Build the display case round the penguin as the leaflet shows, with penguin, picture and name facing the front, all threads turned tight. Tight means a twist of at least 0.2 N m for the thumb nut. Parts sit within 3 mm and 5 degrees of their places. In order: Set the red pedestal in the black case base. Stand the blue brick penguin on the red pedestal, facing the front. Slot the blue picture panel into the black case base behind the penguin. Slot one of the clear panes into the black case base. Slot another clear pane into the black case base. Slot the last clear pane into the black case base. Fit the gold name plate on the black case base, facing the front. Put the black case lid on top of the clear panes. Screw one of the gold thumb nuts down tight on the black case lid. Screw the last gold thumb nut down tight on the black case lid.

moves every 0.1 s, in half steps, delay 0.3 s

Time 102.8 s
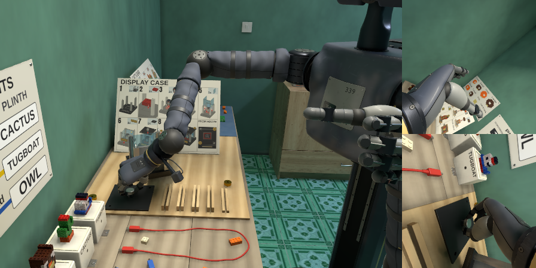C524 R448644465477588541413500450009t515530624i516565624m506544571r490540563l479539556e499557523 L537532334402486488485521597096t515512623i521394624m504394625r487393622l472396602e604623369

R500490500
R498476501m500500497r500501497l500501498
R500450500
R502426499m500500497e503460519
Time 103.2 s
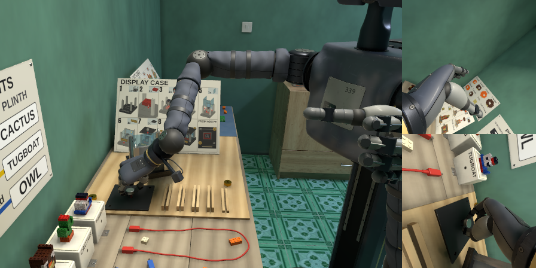C524 R448643465477588541413500450009t515530624i516564624m506544567r490540559l479539553e499557523 L537532334402486488485521597096t515512623i521394624m504394625r487393622l472396602e604623369

R502408499e505446518
R501398502500498500500m500501498r500501499l500501499e509442525
R502394512500496500500e514444538
R506400528500492500500e520448553
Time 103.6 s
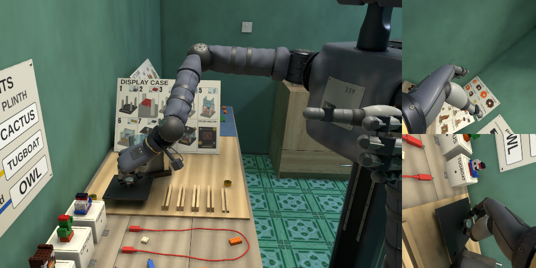C524 R448629465477588541413500450009t515530624i516564624m506544564r490541557l479540552e500549527 L537532334402486488485521597096t515512623i521394624m504394625r487393622l472396602e604623369

R510418556500486500500r499502499
R515442581500482500500
R517466598500478500500
R519482606502474499500
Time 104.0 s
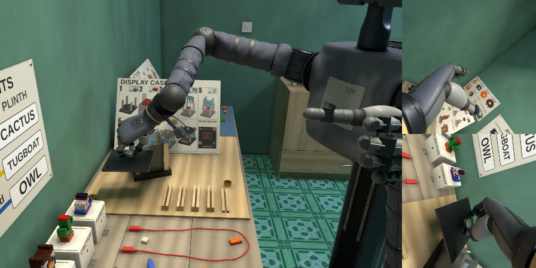C524 R449608471474588539417500445010t515530624i516564624m506545563r490542556l478541551e505538539 L537533334402486488485521597096t515512623i521394624m504394625r487393622l472396602e604623369

R520492608502474499500
R520500603500476500500
R518508591500478500500
R514514575500482500500
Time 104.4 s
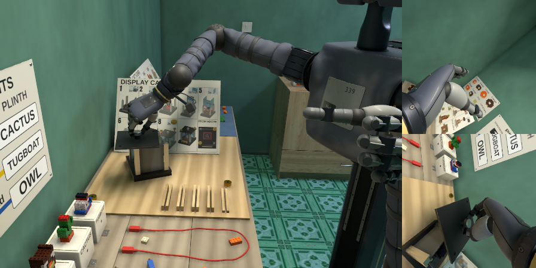C524 R453603493467588534428500431010t515530624i516564624m506545563r490543556l478541551e518541565 L537532334402486488485522597096t515512623i521394624m504394625r487393622l472396602e604623369

R507516546500488500500
R502516520
R500512504502498499500
hold
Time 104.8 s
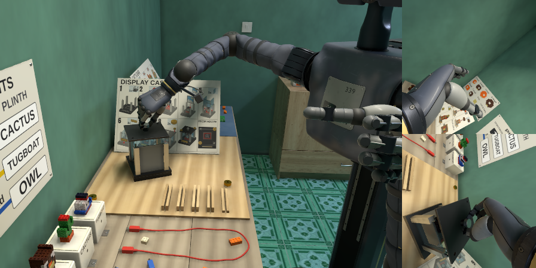C524 R456606508462588529438499422010t515530624i516564624m506545563r490543556l478541551e532548579 L537532334402486488485522597096t515512623i521394624m504394625r487393622l472396602e604623369

R501500502
hold
hold
hold
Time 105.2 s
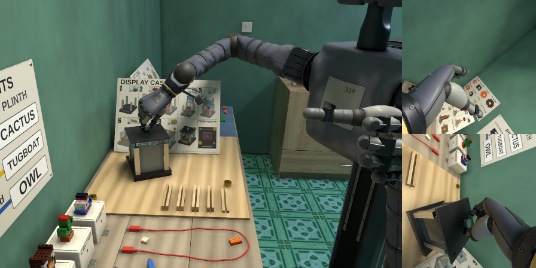C524 R456608509463588529439500421010t515530624i516564624m506545563r490543556l478541551e532549579 L537532334402486488485521597096t515512623i521394624m504394625r487393622l472396602e604623369

hold
R501500497
R504504498502496504500
R504508498
R504510498501498502500
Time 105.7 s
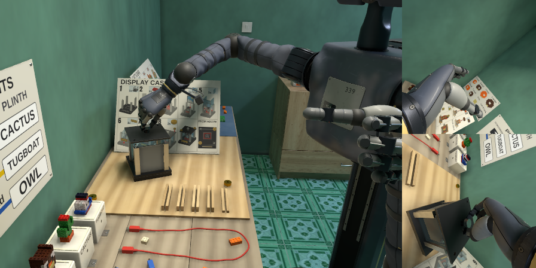C524 R456608509463588529438500421010t515530624i516564624m506545563r490543556l478541551e532549579 L537532334402486488485521597096t515512623i521394624m504394625r487393622l472396602e604623369

R502510499
R500510500
R500510500
R502510499
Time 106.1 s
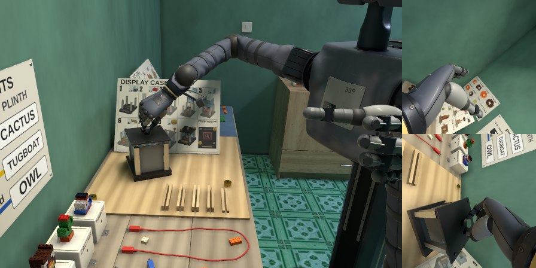C524 R456610509460587529440500420010t515530624i516564624m506545563r490543556l478541551e532549580 L537532334402486488485521597096t515512623i521394624m504394625r487393622l472396602e604623369

R502510499
R500508500
R500506500
hold
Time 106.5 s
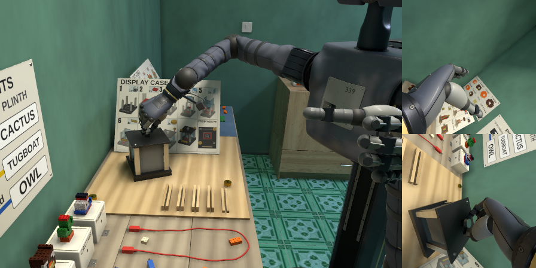C524 R456612509461587529440500420010t515530624i516564624m506545563r490543556l478541551e532550579 L537532334402486488485521597096t515512623i521394624m504394625r487393622l472396602e604623369

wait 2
Rt502517495i502485496
Rt501505500i501498501m500497511
Rt500484504i502517504m499506540r500498502l500500501
Rt499466501i506534501m499539558r500499504l500500503
Rt500460498i507536498m500564548r501497507l501498506
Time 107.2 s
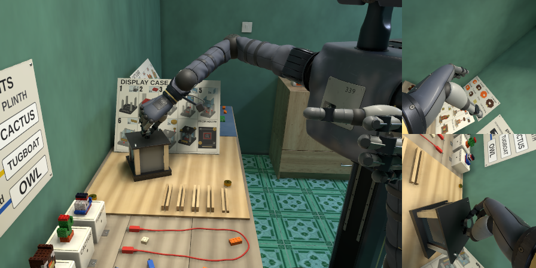C524 R456613509461587529440500420010t515530624i516565625m506545563r490543556l478541551e532550579 L537532334402486488485521597096t515512623i521394624m504394625r487393622l472396602e604623369

Ri505522497m501555523r500499507l501499504
R501504502500500500500i503510497m500528505r500499505l500499502
Rm500510500r500501503l500500502
Rm500504499r500500502
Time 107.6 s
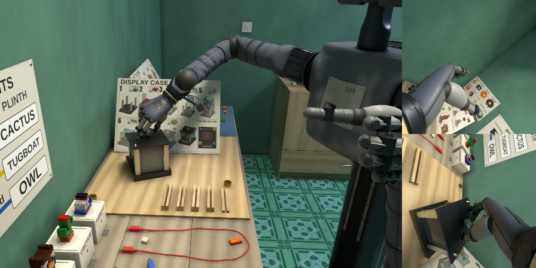C524 R456613509461587529440500420084t515495625i522600626m506588625r490540561l478540555e532550579 L537532334402486488485521597096t515512623i521394624m504394625r487393622l472396602e604623369

hold
Rl500500501
R500500500l500500501
hold
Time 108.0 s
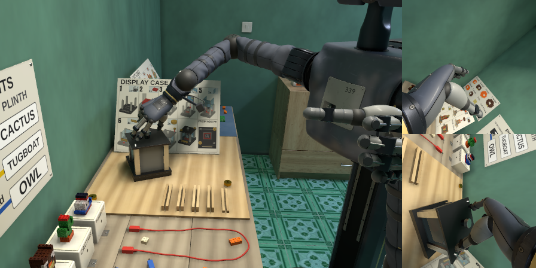C524 R456613509460587529440499420096t515488623i523601626m506606626r490540566l478540558e532550579 L537532334402486488485521597096t515512623i521394624m504394625r487393622l472396602e604623369

hold
hold
Rl501499501
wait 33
R500498500t500502500i500502499m500499500
R500490500t500514501i500494499m500490500
R501478497500502500500t500516501i500491499m500487500
R497468486496512497500t500515501m500488500
R492464473493522492500t500513500i501490499m500488500
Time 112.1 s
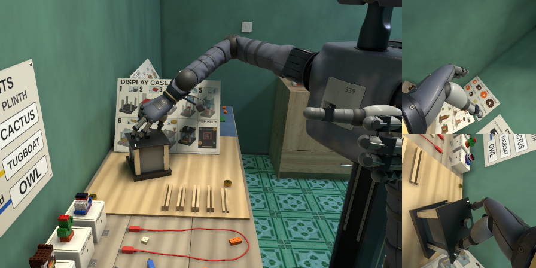C524 R456613509460587529440499420096t515490623i523600626m506606625r490540566l479539560e532550579 L537532334402486488485521597096t515512623i521394624m504394625r487393622l472396602e604623369

R489476463492528490500t500514500i501487500m500488500
R487492459491532491500t500513500i500486500m500488500
R487504459491534491500t500509500i500488500m500488500
R487508459489534492500t500502500i500495500m500490500
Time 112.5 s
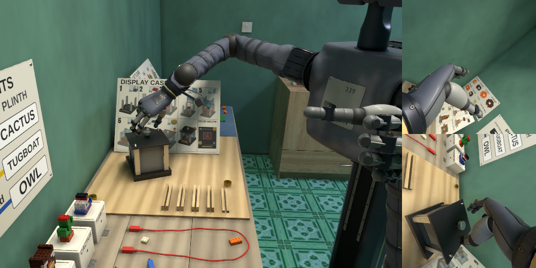C524 R455606505467589530432499427064t515509624i524588625m506589625r490540566l479539560e527547575 L538532334402486488485521597096t515512623i521394624m504394625r487393622l472396602e604623369

R488510461489534492500t500502500i500496500m500495500
R489514460489534492500t500499500i500500501m501500500e462486448
R489516458487534493500t500508499i499496500m500498499r500500499l500500499
R487516459486534496500t500502500i500499500m500498500r500500499l500501500
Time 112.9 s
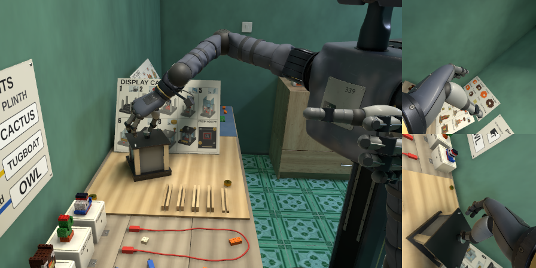C524 R453608496480593530416499446041t515519624i524575625m506575625r490540566l479539560e517544564 L537532334402486488485521597096t515512623i521394624m504394625r487393622l472396602e604623369

R483520461486534496500t500510498i500495499m500494499r500500498l500501498
R482522462486532496500t500498500i500501500m500500501r500500501l500500501
R478526460486532496500i500501500r500500501
R473528460487532498500
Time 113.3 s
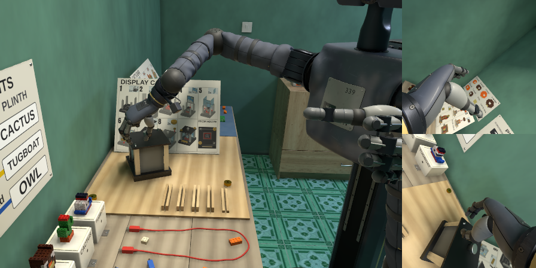C524 R451611488491597524405499470035t515523624i523572625m506573625r490540565l479539559e510543553 L537532334402486488485521597096t515512623i521394624m504394625r487393622l472396602e603623369

R468534458487532501500
R461540458487532501500
R451546456487532501500e476528427
R444552456488532502500e479534420
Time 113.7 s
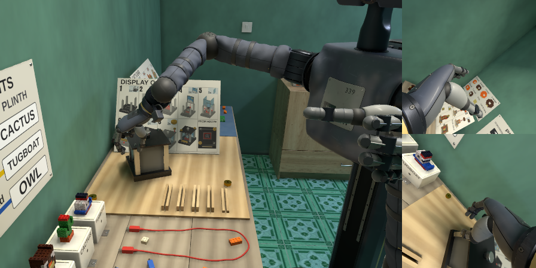C524 R445617479499599516400500494036t515522624i524573625m506573626r490540566l479539560e504547541 L537532334402486488485521597096t515512623i521394624m504394625r487393622l472396602e603623369

R437558457489528504500e482542414
R432562460490524503500
R434556468492518502500
R444546474493514504500
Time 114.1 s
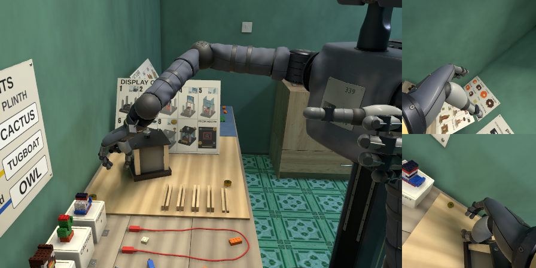C524 R435628469501600506402500518036t515521624i524573625m506573626r490540566l479539560e500554524 L537532334402486488485521597096t515512623i521394624m504394625r487393622l472396602e603623369

R461532483496508505500
R476520490497504504500
R487508498
R496502500
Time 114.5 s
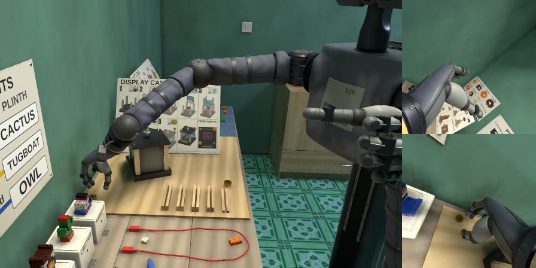C524 R422639462501600500405501530036t515521624i524573625m506573626r490540566l479539560e500565508 L537532334402486488485521597096t515512623i521394624m504394625r487393622l472396602e603623369

R500500500500500500500
R500500500
hold
hold
